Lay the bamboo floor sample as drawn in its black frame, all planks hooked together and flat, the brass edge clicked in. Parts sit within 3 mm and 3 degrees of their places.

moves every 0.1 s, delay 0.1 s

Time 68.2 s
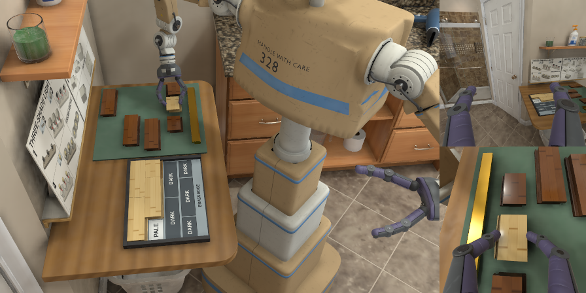C545 R456770581511585448401505489043t500470646i500530646e455654602 L573665378400507502501498600126t500575646i500426647e657691418

R501480468499500501500
R501489455498500501500
R501496447498499502500
R501498444498499502500
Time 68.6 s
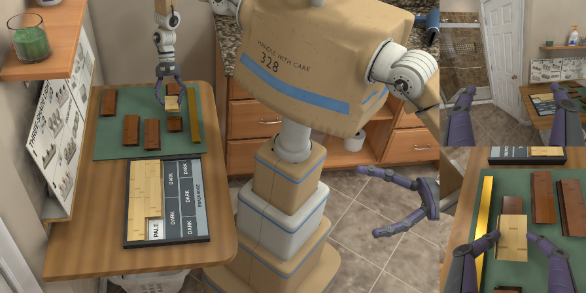C545 R456764566509584447401504489043t500471646i500530646e456648603 L573665378400507502501498600126t500575646i500426647e657691418

R500499443498500502500
R500499446
R501498445499500502500
R501498444498500502500
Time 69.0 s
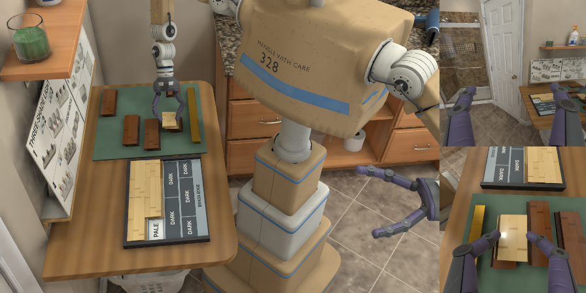C545 R456764542507584446401501488043t500471646i500530646e453653600 L573665378400507502501498600126t500575646i500426647e657691418

R501499444498500502500
R501499445498500502500
R502498445499500502500
R501498444499500502500
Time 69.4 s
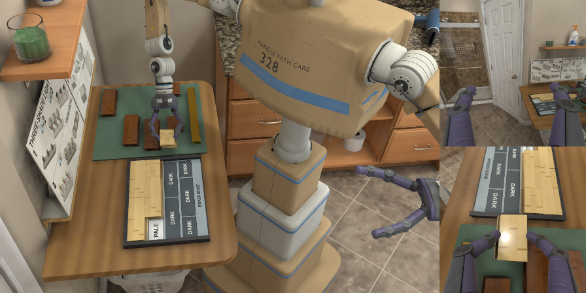C545 R457764518505582443401498488043t500471646i500530646e448664592 L573665378400507502501498600126t500575646i500426647e657691418

R501499446499500502500
R501499444498500502500
R501498444498501503500
R501498445
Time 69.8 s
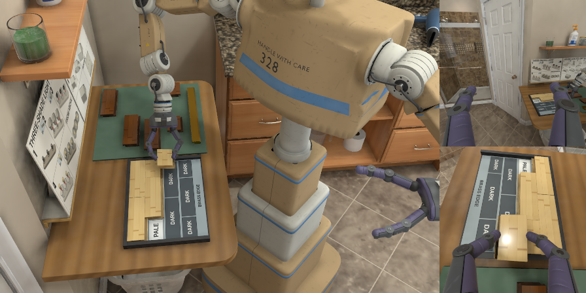C545 R457764494503581442401495488043t500471646i500530646e444675578 L573665378400507502501498600126t500575646i500426647e657691418

R501498445499500502500
R501498445498500502500
R501498445498500503500e499514451
R501499446
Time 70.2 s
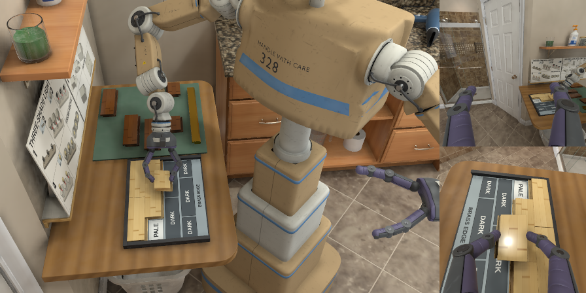C545 R457763470500580440401492489043t500471646i500530646e443683559 L573665377400507502501498600126t500575646i500426647e657691418

R500500445499500502500
R500501446498500502500
R501504452
R501507459
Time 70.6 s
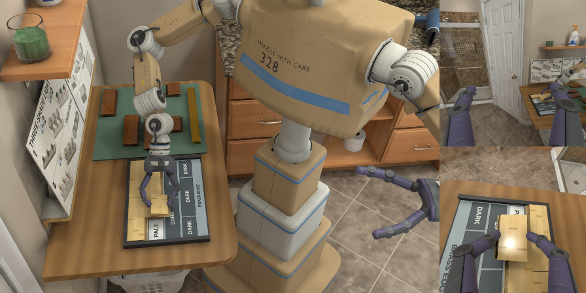C545 R457764446498579438401489489043t500471646i500530646e447688538 L573665377400507502501498600126t500575646i500426647e657691418

R500506474
R500503486500501501500
R499501494
hold
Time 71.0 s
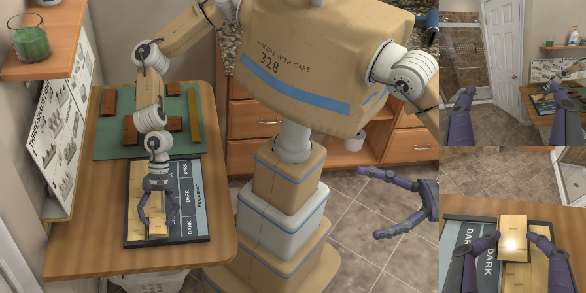C545 R458767435498579439401489489043t500471646i500530646e450690530 L573665377400507502501498600126t500575646i500426647e657691418

R500499500
hold
hold
hold
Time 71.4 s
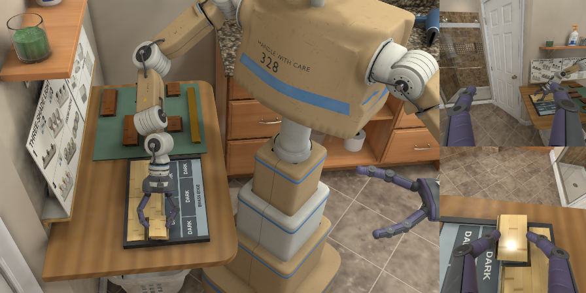C545 R458767435497579439401488489043t500471646i500530646e451690529 L573665377400507502501498600126t500575646i500426647e657691418

hold
hold
hold
R500498503
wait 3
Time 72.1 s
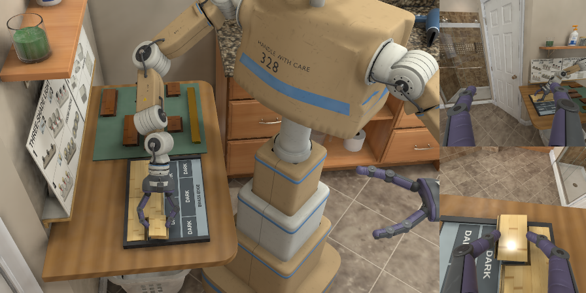C545 R457767435497579439401488489043t500471646i500530646e450690530 L573665377400507502501498600126t500575646i500426647e657691418

R497502503e499498498
R494505504
R493506505
R495506505499500500500
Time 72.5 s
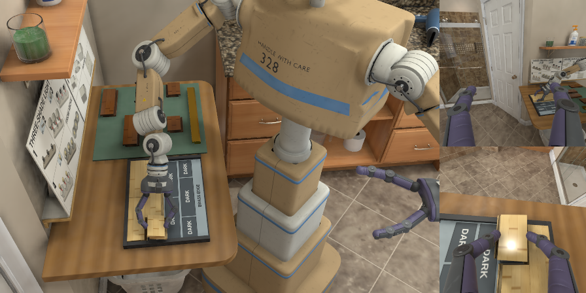C545 R456769436497579439401488489043t500471646i500530646e450690530 L573665377400507502501498600126t500575646i500426647e657691418

R497503508
R498501510500500500500
R498500508502500500500
R499501504504500501500
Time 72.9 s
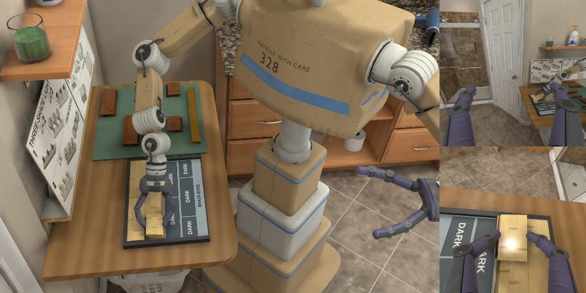C545 R455771439497579439401488489043t500470646i500530646e450690532 L573665378400507502501498600126t500575646i500426647e657691418

R500502501506500501500
R500503501506500501500
R500502501505500500500
R500501501503500500500
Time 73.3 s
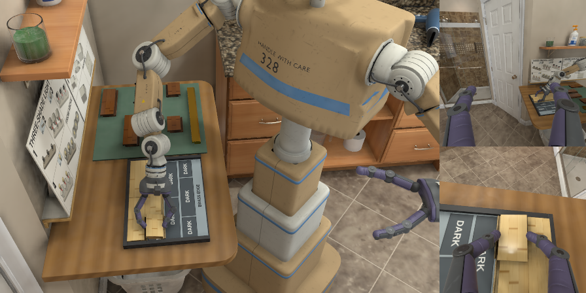C545 R455772438496584445401488488043t500471646i500530646e451689528 L573665377400507502501497600126t500575646i500426647e657691418

hold
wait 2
Rt500519494i500473491
Rt500507498i500490498
Rt500499500i500501500
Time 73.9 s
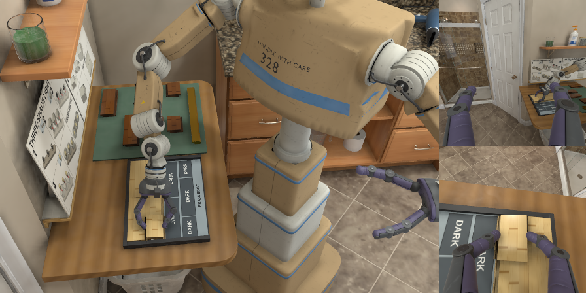C545 R455772438496584446401488488044t500470646i500531646e451689527 L573665377400507502501498600126t500575646i500426647e657691418

Rt500497500i500503500
Rt500496500i500504500
hold
hold
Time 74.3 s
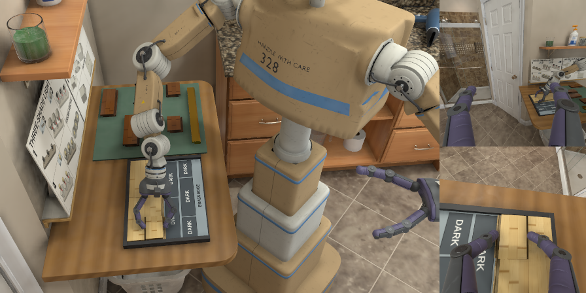C545 R454772438496584446401488488052t500466646i500535646e451689527 L573665377400507502501498600126t500575646i500426647e657691418

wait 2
R500498501
R499498501
R496498501t500499500
R492498501
R493499501
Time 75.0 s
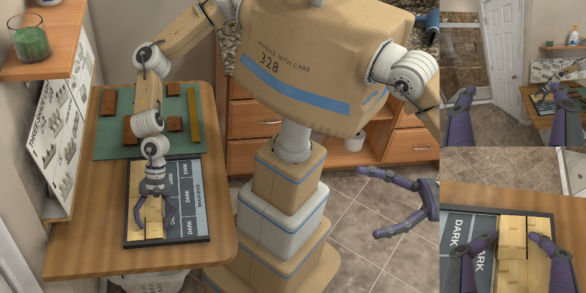C545 R454772438496584446401488488054t500465646i500535646e451689527 L573665377400507502501498600126t500575646i500426647e657691418

R496499501
hold
hold
hold
R500490501t500486500i500512500
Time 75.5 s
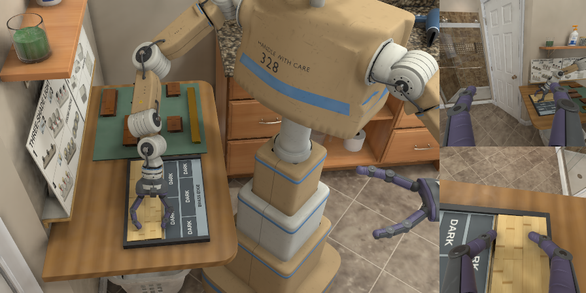C545 R452772438496584446401488488055t500464646i500535646e451689526 L573665377400507502501498600126t500575646i500426647e657691418

R501482504500500501500t500473499i500524500
R499479514501498503500t500465499i500534500
R495482526503495505500t500467495i500538494
R490486537505491508500t500466485i500538485
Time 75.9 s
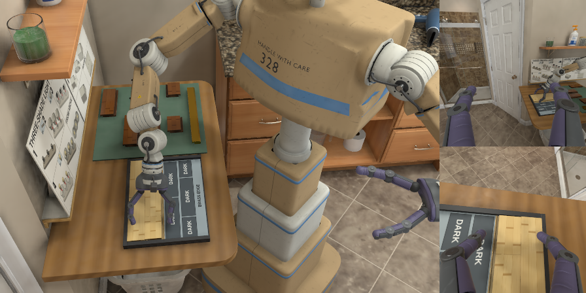C545 R451766442495585447402485486115t500432646i500564647e446685532 L573665377400507502502498600126t500575646i500426647e657691418

R488493544506489511500t500476485i500528485
R487496549507487512500
R486497550507487512500t500497497
R485496551507487511500t500495496
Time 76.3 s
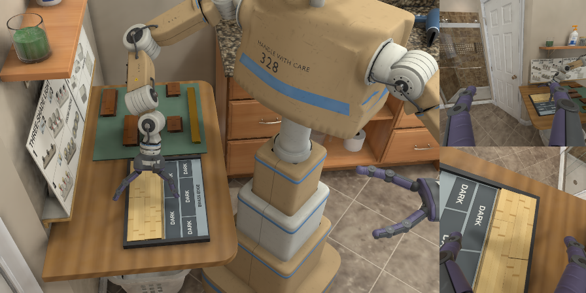C545 R446763460489588453409472469126t500405632i500596632e441680546 L573665377400507502502498600126t500575646i500426647e657691418

R486496552508487511500e492483532
R486497552509486511500t500499499e494482531
R486497551509486510500e497484531
R486498551508487510500e500486533
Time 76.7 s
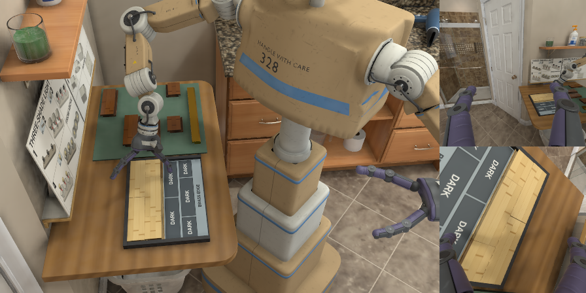C545 R440762482483590461423462448126t500402630i500597632e439673560 L573665378400507502502498600126t500575646i500426647e657691418

R486498550508487510500
R486499551509487509500
R486499551510487509500
R486500550510487509500
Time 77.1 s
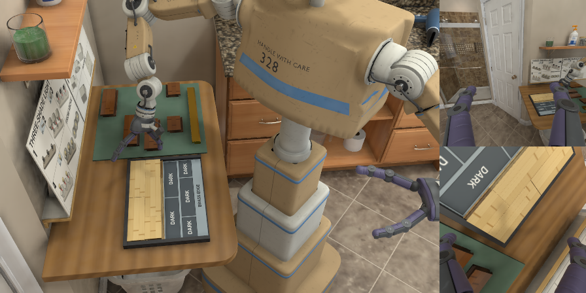C545 R433762503477592468441460430126t500403630i500597632e440667575 L573665378400507502502498600126t500575646i500426647e657691418

R486500551510486509500
R486501552510486508500
R486501550510487508500
R487502550510487508500
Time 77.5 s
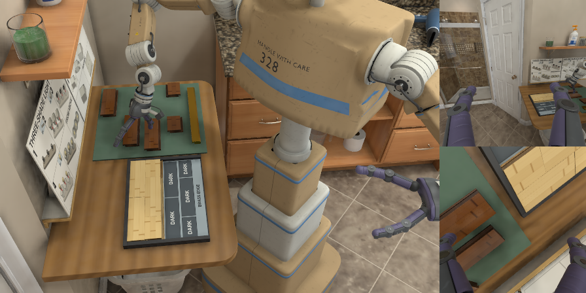C545 R427762524470592476461465414126t500403630i500597632e445662587 L573665378400507502502498600126t500575646i500426647e657691418

R487502551510486507500
R486502550511486507500
R486503550511487507500
R487503551511487507500
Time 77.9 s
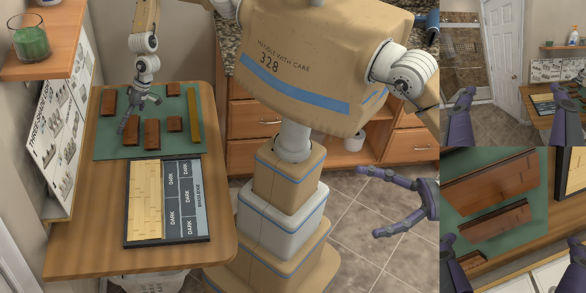C545 R421763546464592484483477404126t500403630i500597632e450656596 L573665378400507502502498600126t500575646i500426647e657691418

R486503550512487507500
R488503543512487506500
R488503538511487505500
R486504539508491504500
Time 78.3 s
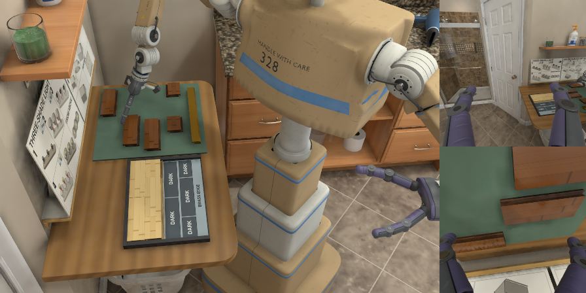C545 R415765565458591492503493400126t500403630i500597632e453653600 L573665378400507502502498600126t500575646i500426647e657691418

R483506542506494503500
R480508539
R479509533
R484507523
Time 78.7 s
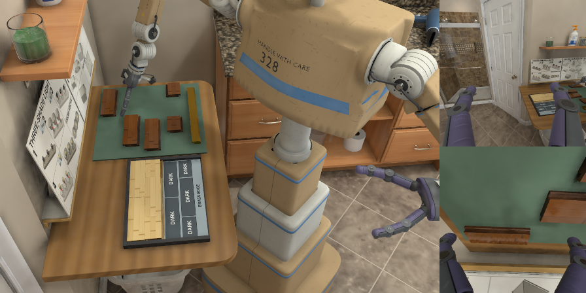C545 R406769582456590495511500401126t500403630i500597632e453654600 L573665378400507502502498600126t500575646i500426647e657691418

R491504514
R496501507
R499499503
hold
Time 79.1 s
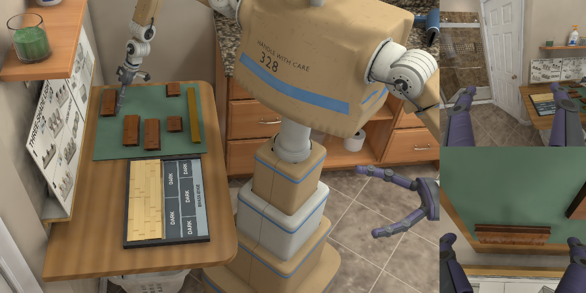C545 R402771587456590495511500401126t500403630i500597632e452655599 L573665378400507502501498600126t500575646i500426647e657691418

hold
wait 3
R501499499
hold
hold
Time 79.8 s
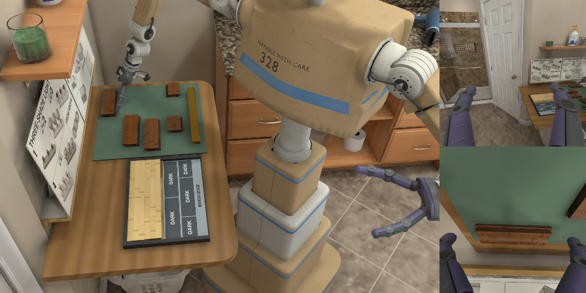C545 R402771587456590495511500401126t500403630i500597632e452655599 L573665378400507502501498600126t500575646i500426647e657691418

hold
R494502499
R486505498
R483509497
R484511498
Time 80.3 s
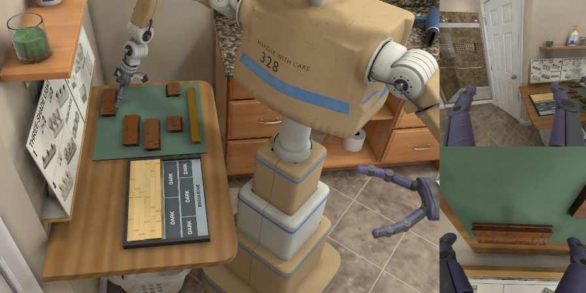C545 R398773586456590495511500401126t500403630i500597632e451659596 L573665378400507502501498600126t500575646i500426647e657691418

R488511499
R492509500500500500500
R496505500
hold
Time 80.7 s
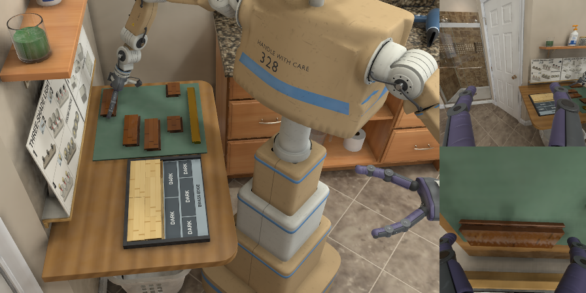C545 R393778585457590495511500401126t500403630i500597632e449664593 L573665378400507502501498600126t500575646i500426647e657691418

hold
hold
Rt500511509i500487508
hold
